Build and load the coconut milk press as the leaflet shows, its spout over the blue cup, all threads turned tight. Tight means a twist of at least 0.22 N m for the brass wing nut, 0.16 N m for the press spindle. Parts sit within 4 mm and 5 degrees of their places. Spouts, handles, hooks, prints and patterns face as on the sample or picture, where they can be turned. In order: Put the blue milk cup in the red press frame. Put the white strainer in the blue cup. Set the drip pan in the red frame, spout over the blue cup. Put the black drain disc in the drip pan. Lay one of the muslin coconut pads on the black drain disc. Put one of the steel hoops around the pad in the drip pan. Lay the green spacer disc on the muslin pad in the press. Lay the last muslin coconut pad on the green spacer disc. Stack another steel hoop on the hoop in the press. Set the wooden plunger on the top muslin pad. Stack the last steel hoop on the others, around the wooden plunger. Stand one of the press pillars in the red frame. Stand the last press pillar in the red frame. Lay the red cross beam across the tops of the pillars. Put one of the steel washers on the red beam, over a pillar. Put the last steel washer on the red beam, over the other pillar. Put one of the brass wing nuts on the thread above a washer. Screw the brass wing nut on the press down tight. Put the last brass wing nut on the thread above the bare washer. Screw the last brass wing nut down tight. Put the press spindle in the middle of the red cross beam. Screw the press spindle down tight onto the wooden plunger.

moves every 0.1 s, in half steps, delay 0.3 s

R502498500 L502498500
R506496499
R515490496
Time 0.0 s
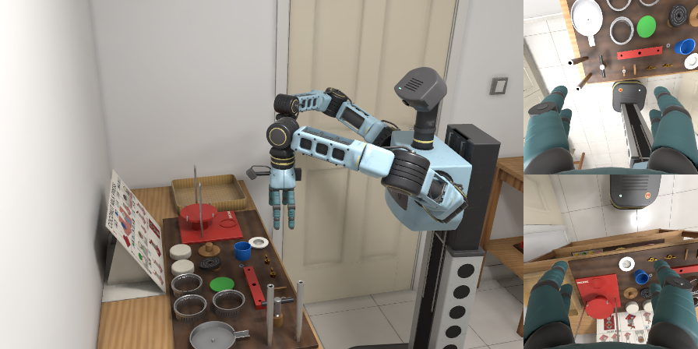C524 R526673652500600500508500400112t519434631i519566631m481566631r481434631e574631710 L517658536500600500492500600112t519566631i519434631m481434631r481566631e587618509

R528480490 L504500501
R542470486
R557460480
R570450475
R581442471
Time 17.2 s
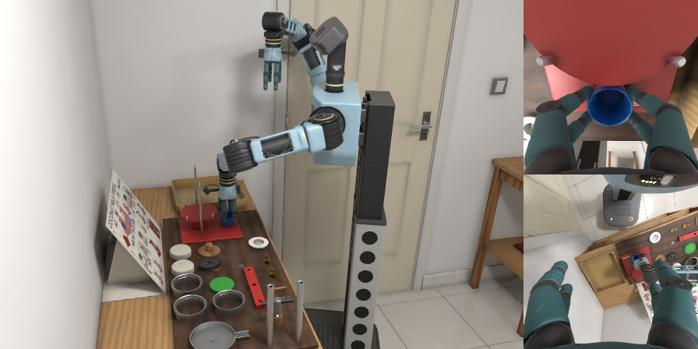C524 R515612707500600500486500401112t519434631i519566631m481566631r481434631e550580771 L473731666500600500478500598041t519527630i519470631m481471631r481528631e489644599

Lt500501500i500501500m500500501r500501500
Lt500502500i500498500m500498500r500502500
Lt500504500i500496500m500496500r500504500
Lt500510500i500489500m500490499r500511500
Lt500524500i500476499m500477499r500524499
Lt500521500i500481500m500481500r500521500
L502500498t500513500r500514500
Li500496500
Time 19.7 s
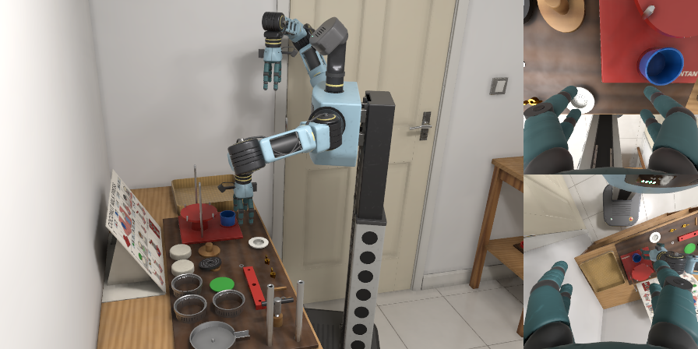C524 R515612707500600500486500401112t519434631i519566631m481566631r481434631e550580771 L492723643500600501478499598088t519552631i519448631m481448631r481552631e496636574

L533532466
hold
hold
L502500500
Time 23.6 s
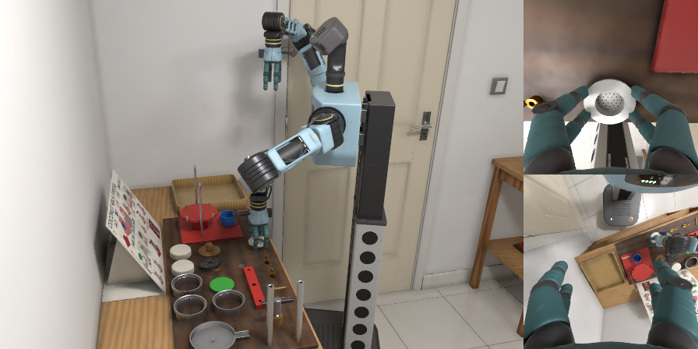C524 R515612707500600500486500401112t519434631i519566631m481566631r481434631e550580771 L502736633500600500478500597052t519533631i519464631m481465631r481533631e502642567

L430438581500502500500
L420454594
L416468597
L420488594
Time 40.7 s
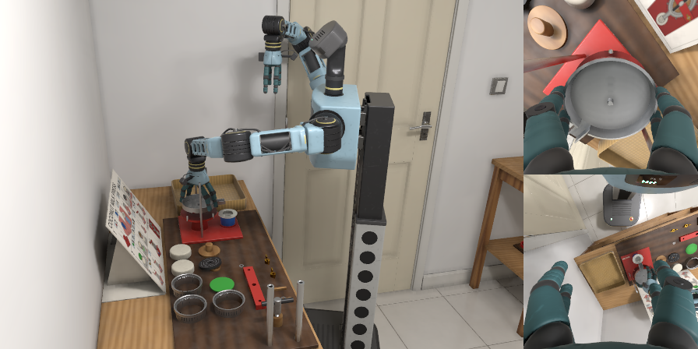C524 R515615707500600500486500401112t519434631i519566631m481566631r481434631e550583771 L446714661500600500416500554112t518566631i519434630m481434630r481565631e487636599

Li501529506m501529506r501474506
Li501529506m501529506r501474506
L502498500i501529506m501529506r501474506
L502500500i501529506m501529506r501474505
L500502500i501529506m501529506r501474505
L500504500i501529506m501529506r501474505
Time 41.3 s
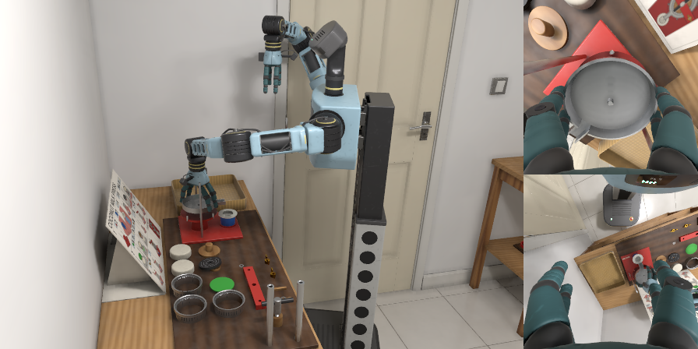C524 R515615707500600500486500401112t519434631i519566631m481566631r481434631e550583771 L446714660500600500416500554112t518566631i519434630m481434631r481566631e487636599

L500506500
L502506500
L502506498
L502506498
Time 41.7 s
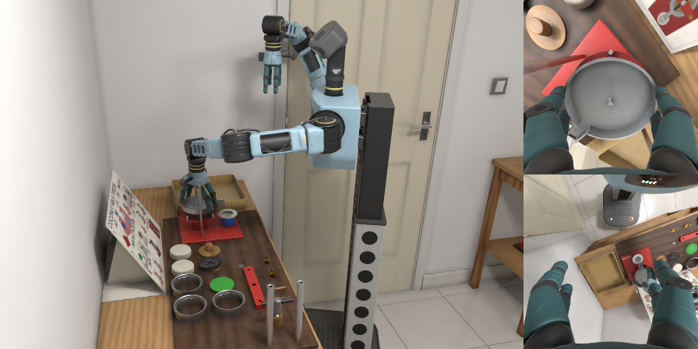C524 R515615707500600500486500401112t519434631i519566631m481566631r481434631e550583771 L446715660500600500416500554112t518566631i519434630m481434630r481565631e487637600

L502508498
L502508498
L502508500
L502508500
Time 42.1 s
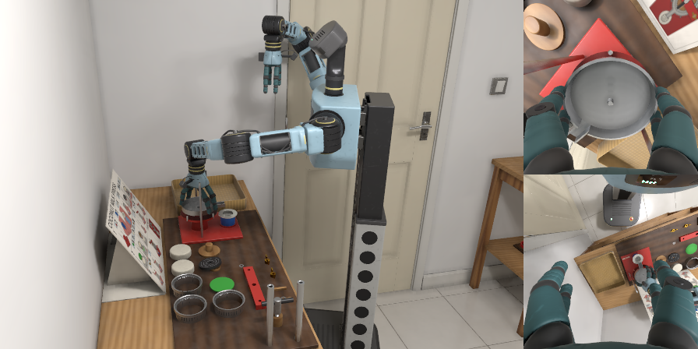C524 R515615707500600500486500401112t519434631i519566631m481566631r481434631e550583771 L446717660500600500416500554112t518566631i519434630m481434630r481565631e487637600

L504508501
L504506499
L502504498
hold
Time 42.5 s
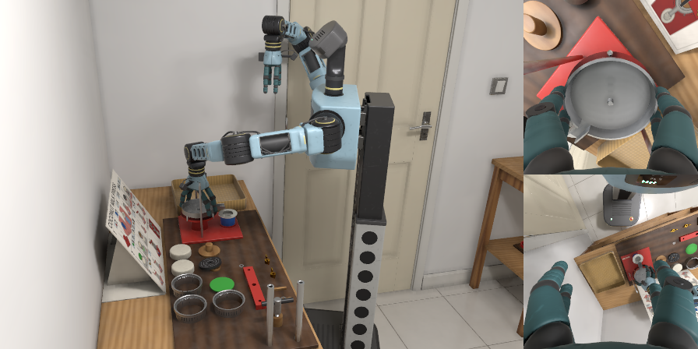C524 R515615707500600500486500401112t519434631i519566631m481566631r481434631e550583771 L446720660500600500416500554112t518566631i519434630m481434630r481565631e487639601

hold
hold
L502500500t500486504i501522506m501522506r501481505
Lt500495501i500507502m500507502r500494502
Lt500501500i500499500m500499500r500501500
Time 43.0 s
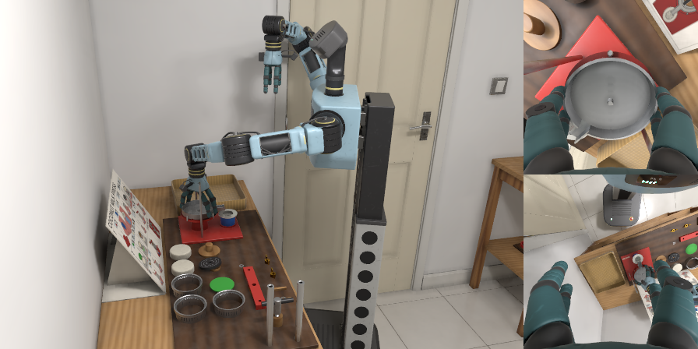C524 R515615707500600500486500401112t519434631i519566631m481566631r481434631e550583771 L446720660500600500416500554112t518566631i519433630m481433630r481565631e487639601

Lt500503499i500497499m500497499r500503499
Lt500505498i500496498m500496498r500505498
Lt500516489i500485489m500484489r500516489
Lt500516489i500485489r500516489
Lt500510493i500489493m500489493r500511492
Li500496498m500497498r500504497
hold
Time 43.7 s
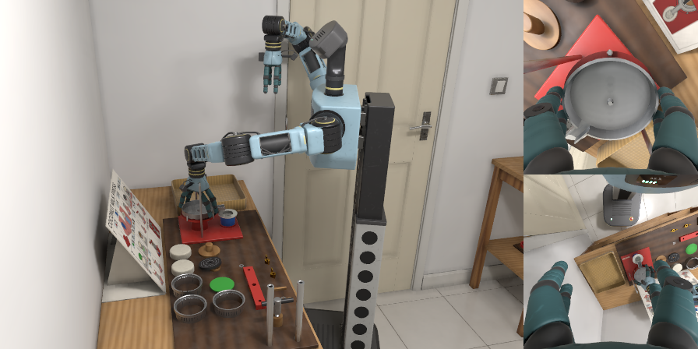C524 R515615707500600500486500401112t519434631i519566631m481566631r481434631e550583771 L446720661500600500416500554112t519580623i519421623m481421623r481578624e487639601

Li500501500
Li500501500
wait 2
L502478498t500488508i500512508m500511507r500488508
L505450497i500513509
L505414491t500488508r500488508
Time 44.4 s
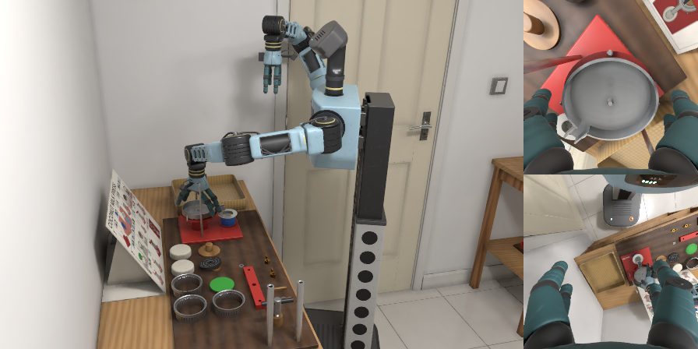C524 R515615707500600500486500401112t519434631i519566631m481566631r481434631e550583771 L446720661500600500416500554112t519582621i519418621m481418621r481582621e487639601

L506388485t500487505i500512505m500513506r500487505e500442472
L507368479t500487503i500513503m500512504r500487503e504434468
L508358473t500488501i500512502m500511503r500488502e511432461
L511364461t500495500i500507501m500508502e516438456
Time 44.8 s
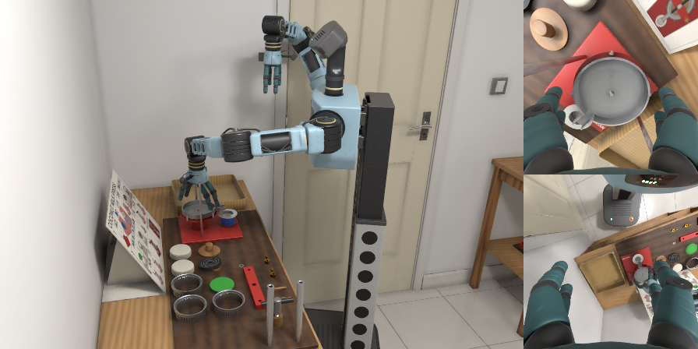C524 R515615707500600500486500401112t519434631i519566631m481566631r481434631e550583771 L446708659500600500416500554112t519569630i519431629m481428628r481570629e487632597

L515376448t500495500i500505500m500507501r500494500
L523404422t500497500i500504500m500506500r500496500
L528430397m500505500
L535456378t500497501i500504501m500504501r500495501
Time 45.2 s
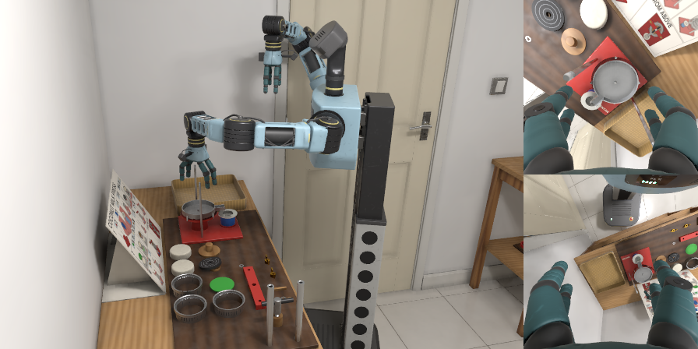C524 R515615707500600500486500401112t519434631i519566631m481566631r481434631e550583771 L448684653499600500416499554099t519558631i519442631m481440631r481558631e490621588

L536478372t500501500i500501500m500501500r500499500
L532510385t500501500
L527544403498498498500
L523584422r500501500
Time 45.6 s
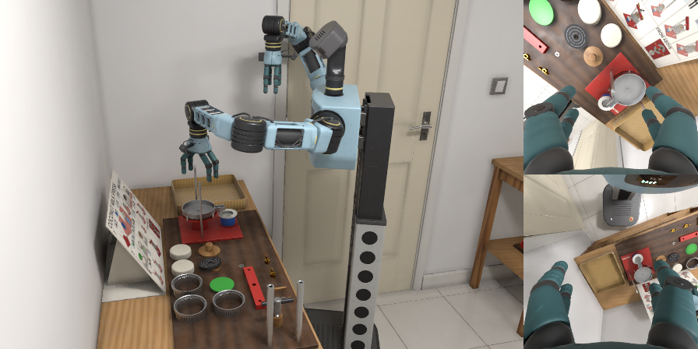C524 R515615706500600500486500401112t519434631i519566631m481566631r481434631e550583771 L454674630499600501416499554092t519555631i519446632m481445632r481554631e499618571

L519614432
L518630440e526538471
L520636440
L520636442
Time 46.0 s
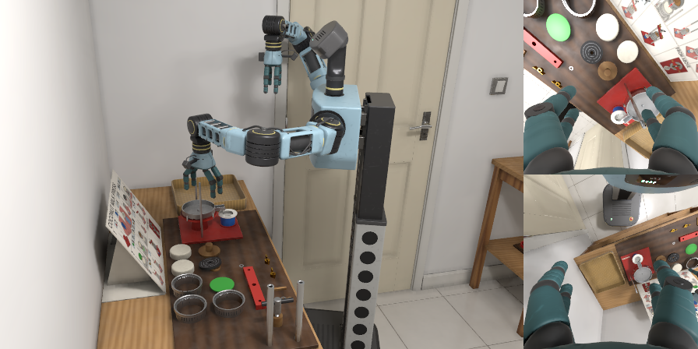C524 R515615707500600500486500401112t519434631i519566631m481566631r481434631e550583771 L457687618500600500415500553094t519555631i519445631m481445631r481555631e507624560

L520634442
L518630446
L515618450
L514596459
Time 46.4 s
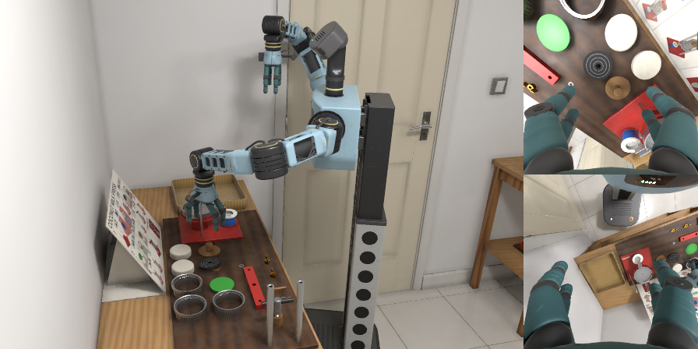C524 R515615706500600500486500401112t519434631i519566631m481566631r481434631e550583771 L460712607501600500415500553094t519555631i519445631m481445631r481555631e511631556

L510568471
L506538485
hold
hold
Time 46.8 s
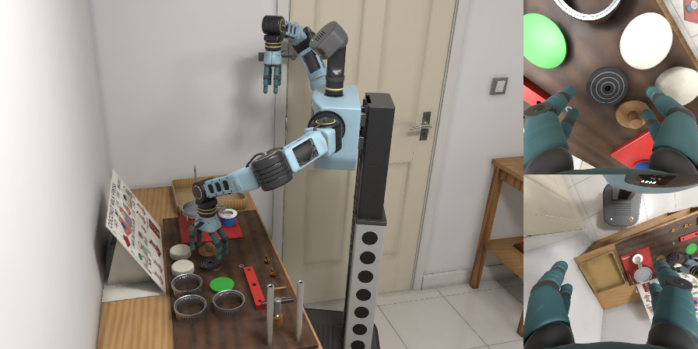C524 R515615706500600500486500401112t519434631i519566631m481566631r481434631e550583771 L462731598501600500415500553094t519555631i519445631m481445631r481555631e512637555

hold
hold
L502498500
hold
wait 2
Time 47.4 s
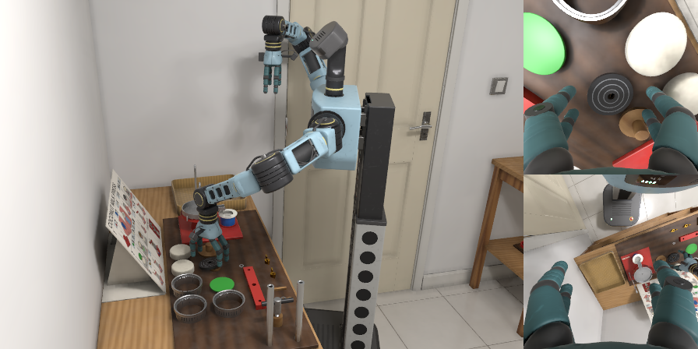C524 R515615706500600500486500401112t519434631i519566631m481566631r481434631e550583771 L462732598500600500415500553094t519555631i519445631m481445631r481555631e512638555

hold
hold
L502498502
hold
hold
L502498502
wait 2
L502508502t500495500i500504500m500505500r500495500
L504518503e491504509
L504526503i500504500e488504511
L504528501t500495500i500504500m500505500r500495500
L502522500t500495500i500504500m500505500r500495500
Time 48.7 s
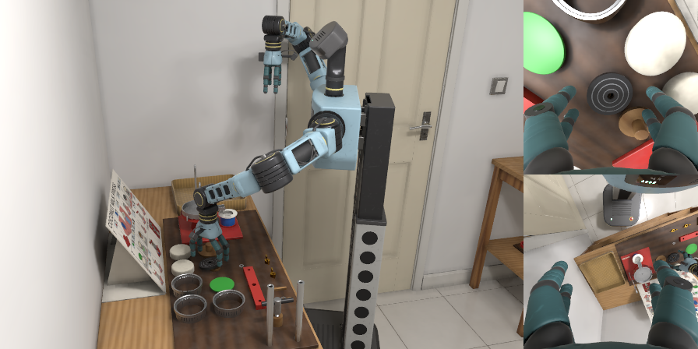C524 R515615706500600500486500401112t519434631i519566631m481566631r481434631e550583771 L462733598500600500415500553090t519553631i519447631m481446631r481553631e511638556

L502514500t500495500i500504500m500505500r500495500
Lt500495500i500504500m500505500r500495500
L502502500t500495500i500504500m500505500r500495500
Lt500495500i500504500m500505500r500495500
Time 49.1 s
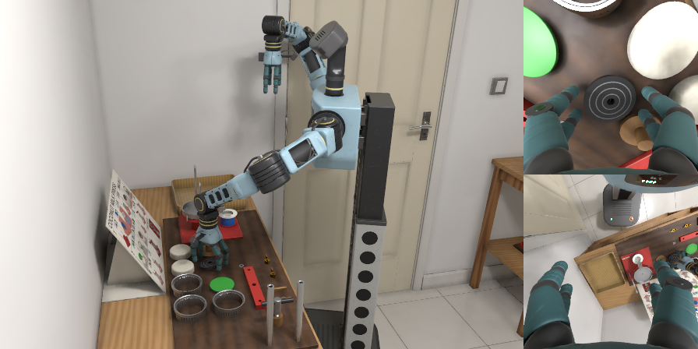C524 R515615706500600500486500401112t519434631i519566631m481566631r481434631e550583771 L462738598500600500415500553079t519547631i519452631m481452631r481547631e510640557

Lt500495500i500504500m500505500r500495500
Lt500495500i500505500m500505500r500495500
Lt500495500m500505500r500495500
Lt500495500i500505500m500505500r500495500
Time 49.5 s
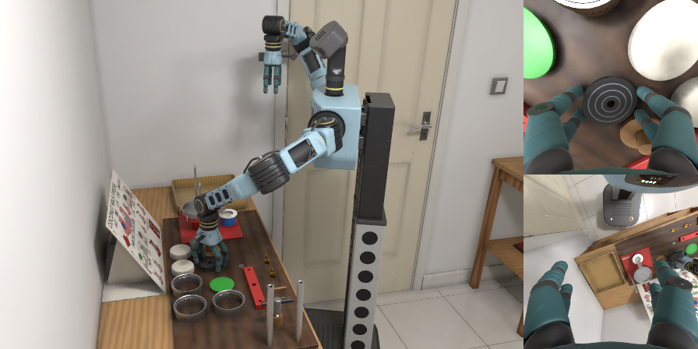C524 R515615706500600500486500401112t519434631i519566631m481566631r481434631e550583771 L462739598500600500415500553069t519541631i519456631m481458631r481542631e510640558

Lt500501500i500505500m500499500r500495500
Lt500499500i500501500m500501500r500499500
Lt500495500i500507500m500508500r500493500
Lt500490499i500513499m500515499r500487499
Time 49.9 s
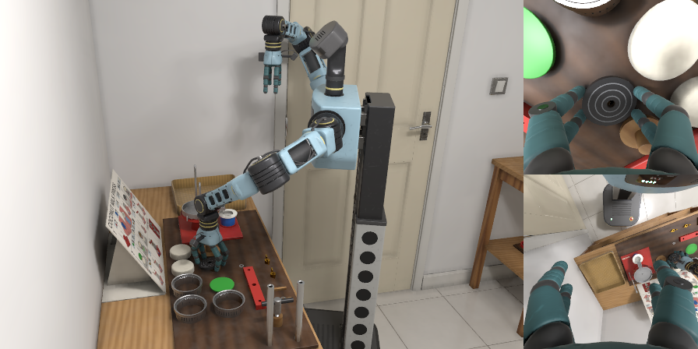C524 R515615706500600500486500401112t519434631i519566631m481566631r481434631e550583771 L462738598500600500415500553062t519538631i519459631m481460631r481538631e510640558

Lt500488498i500518498m500519497r500482497
hold
Lm500515498
hold
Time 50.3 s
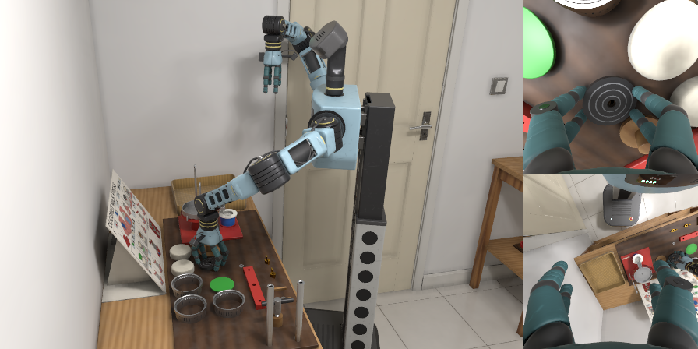C524 R515615706500600500486500401112t519434631i519566631m481566631r481434631e550583771 L462738598500600500415500553055t519534631i519463631m481463631r481533631e510640557

Li500513498
hold
hold
L501482504
L499458510
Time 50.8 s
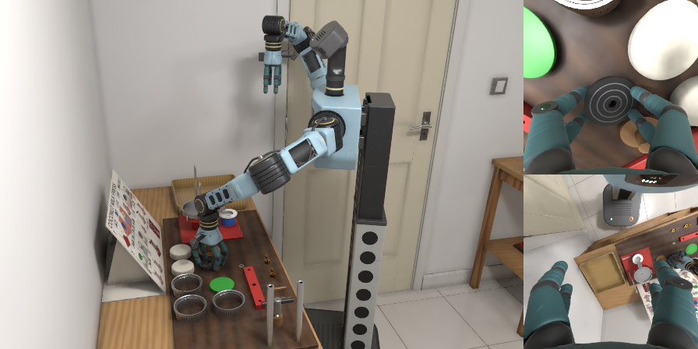C524 R515615706500600500486500401112t519434631i519566631m481566631r481434631e550583771 L462738598500600500415500553054t519534630i519464631m481464631r481533631e510640557

L495424522
L493398533
L492380545
L489372553
Re498500500 L486368557e482458514
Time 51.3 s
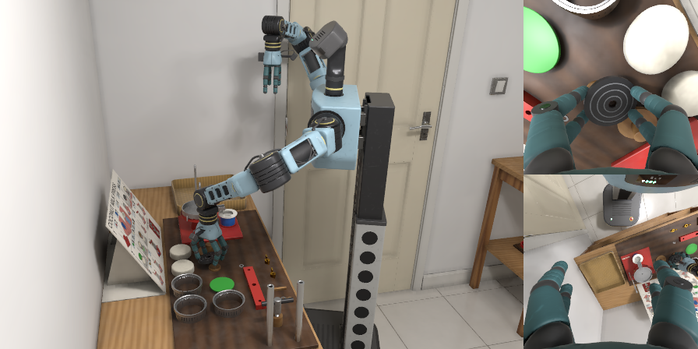C524 R515615706500600500486500401112t519434631i519566631m481566631r481434631e550583771 L461730601500600500415500553054t519534630i519464631m481464631r481534631e511636556

L486368559e477458519
L488366561e472454526
L488368561
L487370563
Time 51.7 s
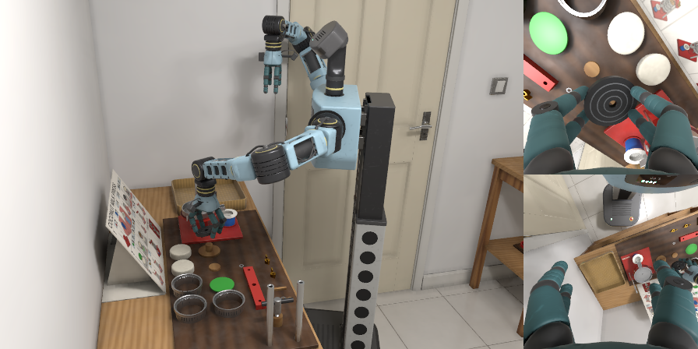C524 R515615706500600500486500401112t519434631i519566631m481566631r481434631e550583771 L459707610499600500415500553054t519534630i519464631m481465631r481534631e509629557

L485380569
L481402582
L476428600
L472456615e442470597
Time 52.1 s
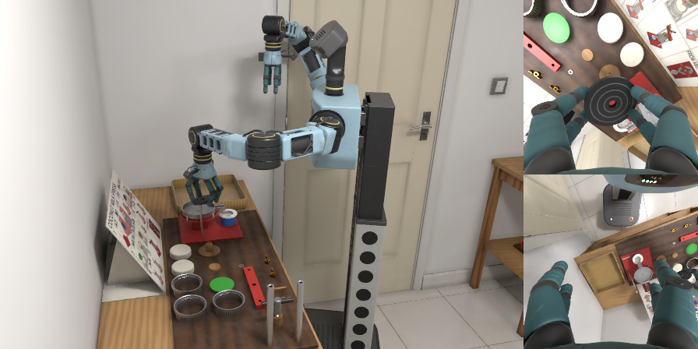C524 R515615706500600500486500401112t519434631i519566631m481566631r481434631e550583771 L456683621500600500415500553054t519534630i519464631m481465631r481534631e504621563

L469476623
L473502611
L479526594
L487564567
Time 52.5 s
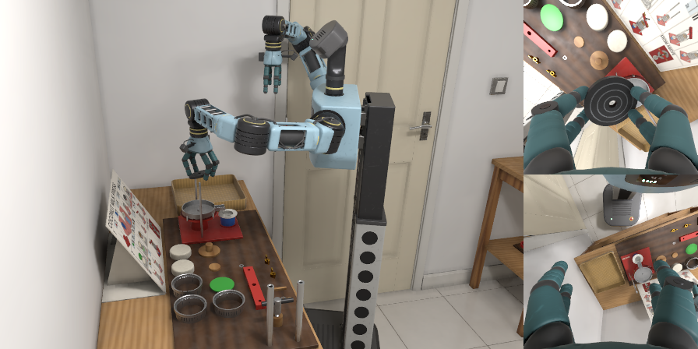C524 R515615706500600500486500401112t519434631i519566631m481566631r481434631e550583771 L451671639501600500415501553053t519534630i519464631m481465631r481534631e494616579

L490596545
L494624529
L495636522
L498636518
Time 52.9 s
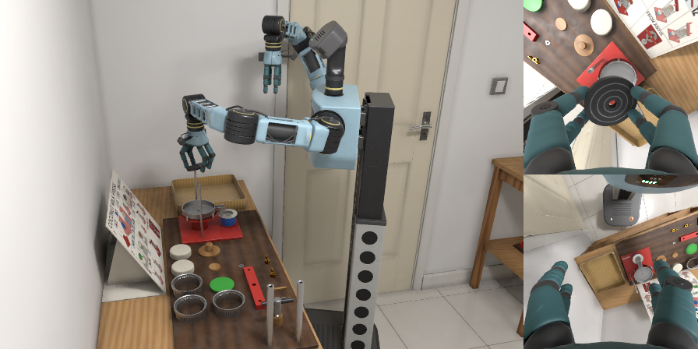C524 R515615707500600500486500401112t519434631i519566631m481566631r481434631e550583771 L448677655501600499415501553053t519534630i519464631m481465631r481534631e489620592

L498626512
L501602508
L502574502
L502542500
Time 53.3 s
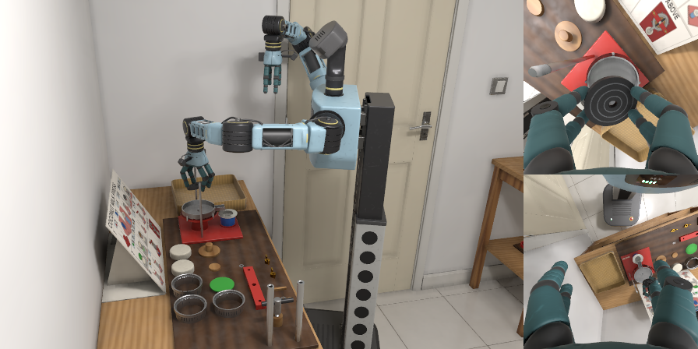C524 R515615707500600500486500401112t519434631i519566631m481566631r481434631e550583771 L446701660501600499415501553053t519534630i519464631m481465631r481534631e487631598

hold
hold
hold
hold
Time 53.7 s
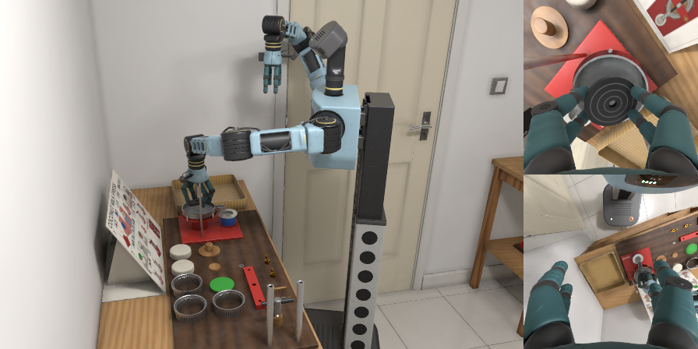C524 R515615707500600500486500401112t519434631i519566631m481566631r481434631e550583771 L446713661500600500415501553053t519534630i519464631m481465631r481534631e487635600

L502500498
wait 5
L503498496
hold
hold
hold
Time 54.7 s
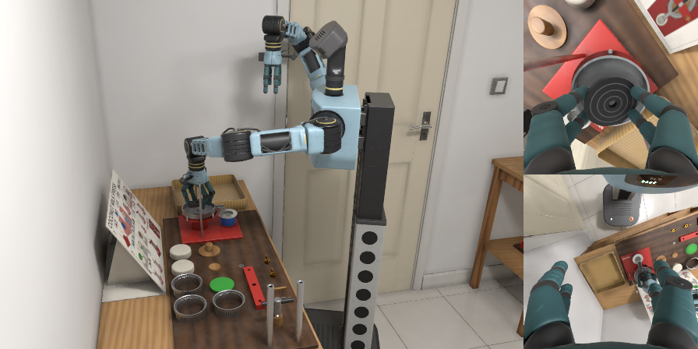C524 R515615707500600500486500401112t519434631i519566631m481566631r481434631e550583771 L446714661500600500415500553053t519534630i519464631m481465631r481534631e487636600

L502500498
L502502498
L502504498
L505506497
L505506497
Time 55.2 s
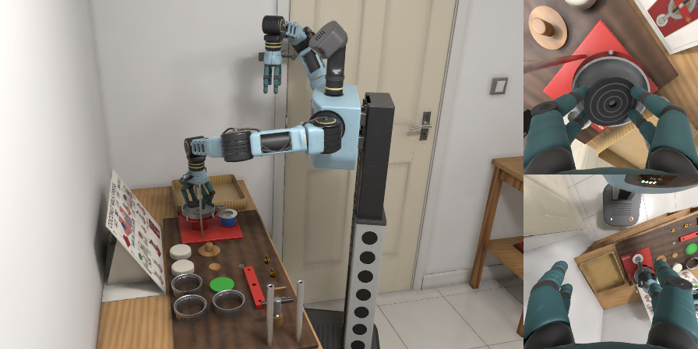C524 R515615707500600500486500401112t519434631i519566631m481566631r481434631e550583771 L446714660500600500415500553053t519534630i519464631m481465631r481534631e487636600

L505508497
L502510498
L502512500
L502512500
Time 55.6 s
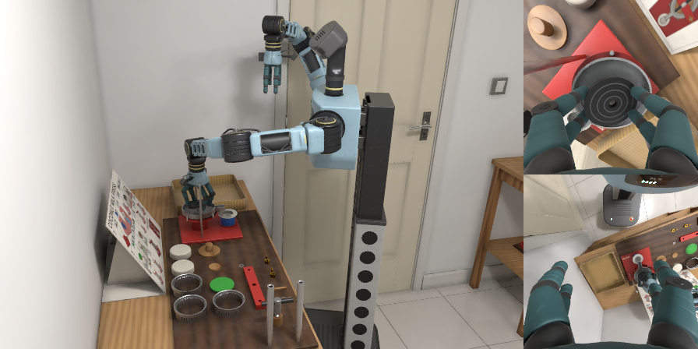C524 R515615707500600500486500401112t519434631i519566631m481566631r481434631e550583771 L446715660500600500415500553053t519534630i519464631m481465631r481534631e487636599

L502512498
L502512498
L502512498
L502512500
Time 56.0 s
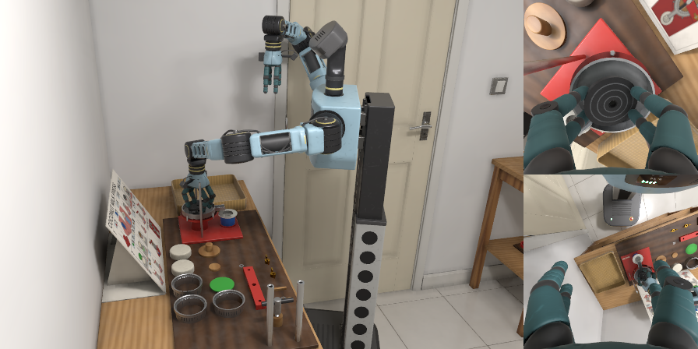C524 R515615707500600500486500401112t519434631i519566631m481566631r481434631e550583771 L446717660500600500415500553053t519534630i519464631m481465631r481534631e487637600

L502498498
hold
hold
hold
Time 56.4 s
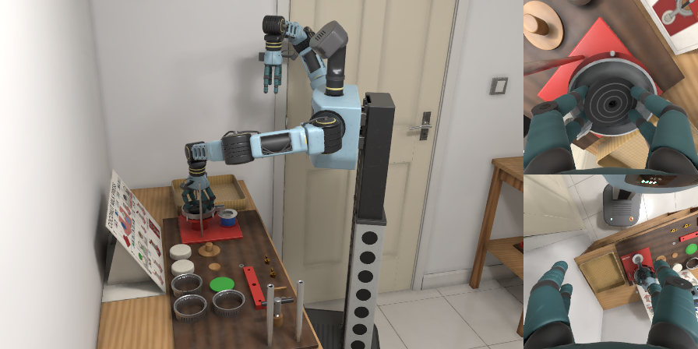C524 R516615707500600500486500401112t519434631i519566631m481566631r481434631e550583771 L446719660499600500415499553053t519534630i519464631m481465631r481534631e487638600

hold
hold
L502498500t500496499i500507499m500507499r500493499
L500500502t499500500i500499500m500499500r500499500
